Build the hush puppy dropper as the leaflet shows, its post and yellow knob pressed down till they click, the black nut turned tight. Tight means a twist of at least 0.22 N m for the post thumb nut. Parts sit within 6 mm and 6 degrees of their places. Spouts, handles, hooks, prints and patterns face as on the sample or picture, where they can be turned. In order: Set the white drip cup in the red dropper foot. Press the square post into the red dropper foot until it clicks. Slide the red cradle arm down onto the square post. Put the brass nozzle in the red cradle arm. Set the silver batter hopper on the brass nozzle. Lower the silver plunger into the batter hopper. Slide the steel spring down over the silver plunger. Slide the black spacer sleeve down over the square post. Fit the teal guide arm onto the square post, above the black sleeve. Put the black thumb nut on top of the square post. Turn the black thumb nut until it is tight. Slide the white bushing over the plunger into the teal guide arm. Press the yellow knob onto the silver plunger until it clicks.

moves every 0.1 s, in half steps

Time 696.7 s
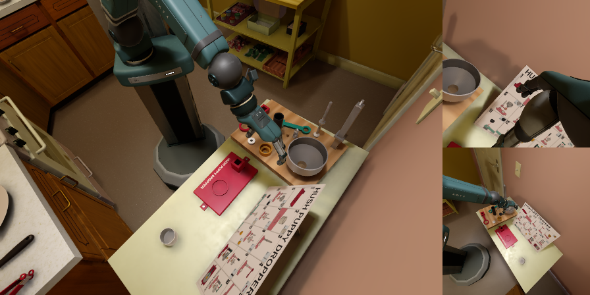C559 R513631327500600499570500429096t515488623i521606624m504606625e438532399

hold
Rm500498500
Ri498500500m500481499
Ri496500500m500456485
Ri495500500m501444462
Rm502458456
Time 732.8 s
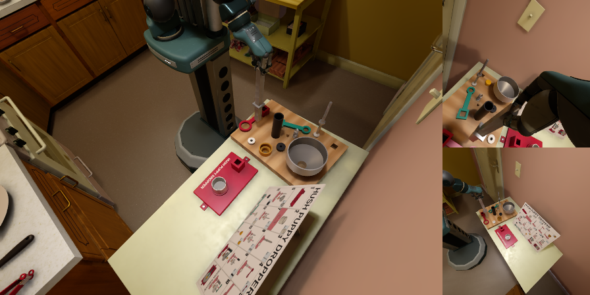C559 R514616387505600504563500422005t516532624i516560625m507545563e438516458

B533500513
R497498497 B543501516
B551501520
R500498500 B557501522
B562501524
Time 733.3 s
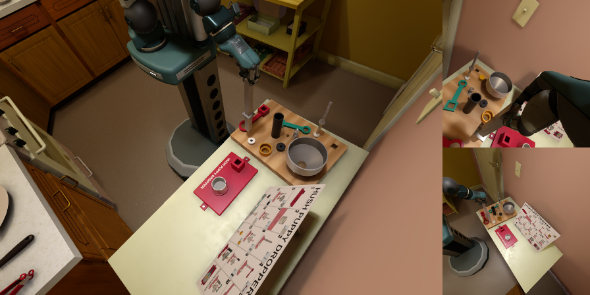C559 R503616375505600505568500426005t516532624i516560625m507545563e423516441

B564501526
B565502526
B564502526
B561501524
B555501521
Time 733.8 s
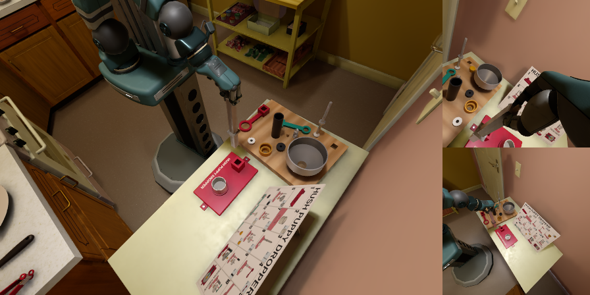C559 R489616356505600505575500433005t516532624i516560625m507545563e403516414

B548501520
B539501516
B529500511
B518500506
B507500503
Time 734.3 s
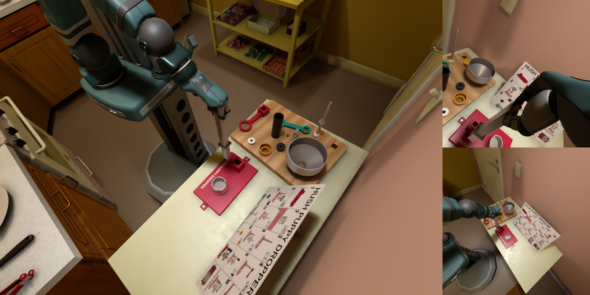C559 R482616345504600506578500437005t516532624i516560625m507545563e393516399

hold
hold
R498498499
hold
hold
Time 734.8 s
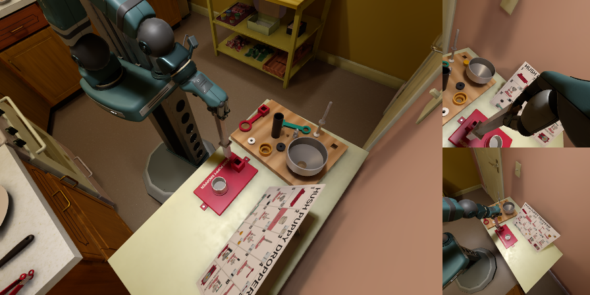C559 R482616345504600506578500438005t516532624i516560625m507545563e393516399

hold
R511490496
R524484489503502499500
R534488487
R537498485503502499500
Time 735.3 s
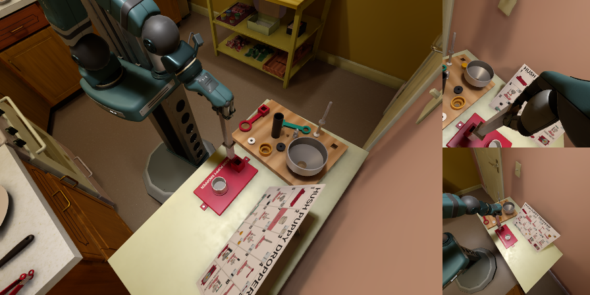C559 R487614344504600507578501437005t516532624i516560625m507545563e395517397

R529506489501502498500
R518512493
R508508497
hold
hold
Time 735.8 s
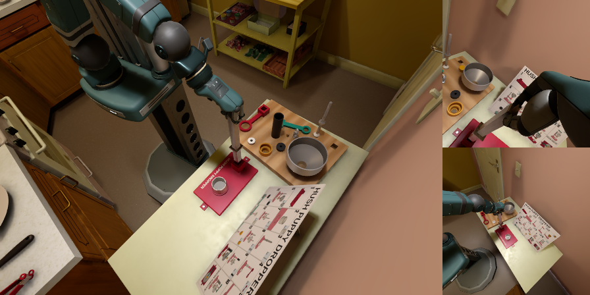C559 R491616342505600507577500436005t516532624i516560625m507545563e400518394

R499506502500498500500
R501514503497496501500
R501514503497496501500
R501512503497496501500
hold
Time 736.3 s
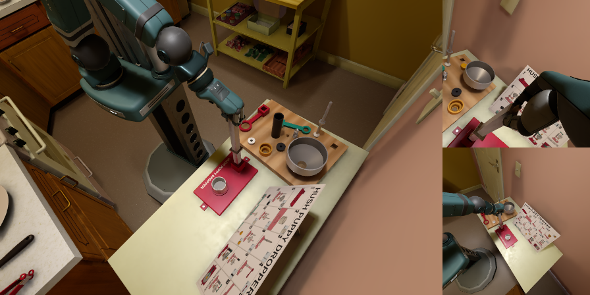C559 R491619342504600506579500439005t516532624i516560625m507545563e401519393

R500500500
hold
hold
hold
hold
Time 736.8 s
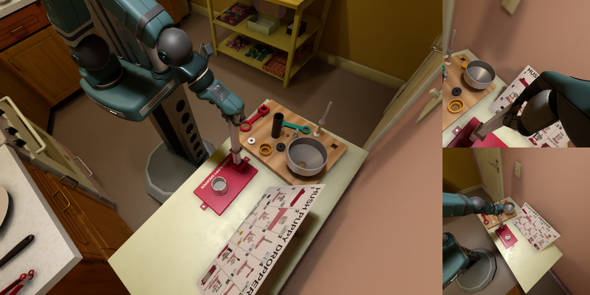C559 R491620342504600506579500439005t516532624i516560625m507545563e402519393

hold
R500498504
R502500505500498500500
R502500505
R501500503
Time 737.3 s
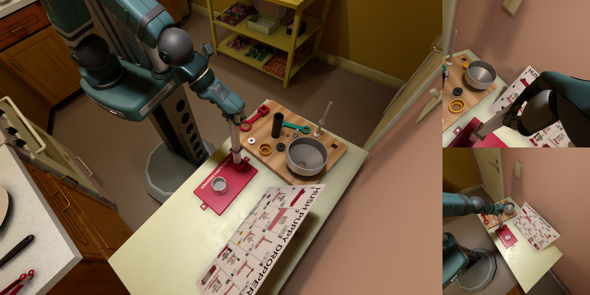C559 R492620343504600505580500440005t516532624i516560625m507545563e402519393

hold
R500502500t505538480
R500504500
hold
R499502502
